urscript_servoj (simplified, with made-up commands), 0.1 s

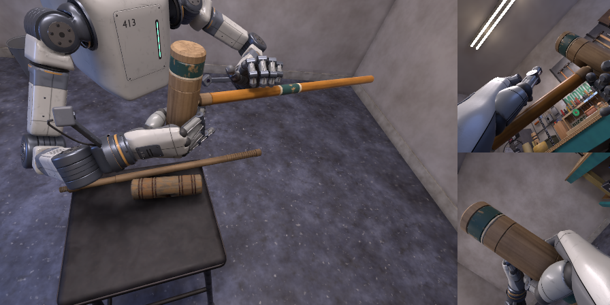R joints 11 30 7 113 116 -61 35, 396 -98 965, -26 95 15, 96 25 9, 5, tips 16 36 121, 20 63 123, 4 48 123, -12 55 121, -28 90 109. L joints 44 50 -62 124 -76 -30 125, 470 6 969, 77 -62 -15, -7 16 -98, 0, tips 64 -96 80, 23 -81 105, 5 -84 111, -13 -78 105, -32 -68 91. Torso joints 403. Camera 671 -355 1245, -38 56 -73, 75 66 12
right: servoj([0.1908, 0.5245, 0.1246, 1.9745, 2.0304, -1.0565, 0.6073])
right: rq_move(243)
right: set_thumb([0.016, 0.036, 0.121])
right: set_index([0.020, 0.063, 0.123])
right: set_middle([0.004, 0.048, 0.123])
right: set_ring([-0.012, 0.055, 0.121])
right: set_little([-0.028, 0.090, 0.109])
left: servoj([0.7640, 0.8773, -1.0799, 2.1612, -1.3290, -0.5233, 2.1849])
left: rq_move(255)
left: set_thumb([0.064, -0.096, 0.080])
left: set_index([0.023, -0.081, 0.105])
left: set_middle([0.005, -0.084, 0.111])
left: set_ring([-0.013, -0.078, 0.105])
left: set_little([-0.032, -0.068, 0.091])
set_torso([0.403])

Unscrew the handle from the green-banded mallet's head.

right: servoj([0.1878, 0.5158, 0.1264, 1.9729, 2.0359, -1.0560, 0.5962])
right: rq_move(255)
right: set_thumb([0.015, 0.051, 0.116])
right: set_index([0.022, 0.061, 0.123])
right: set_middle([0.005, 0.046, 0.122])
right: set_little([-0.028, 0.091, 0.108])
left: servoj([0.6908, 0.8862, -1.0700, 2.1381, -1.6732, -0.6317, 2.3872])
left: set_little([-0.032, -0.069, 0.091])
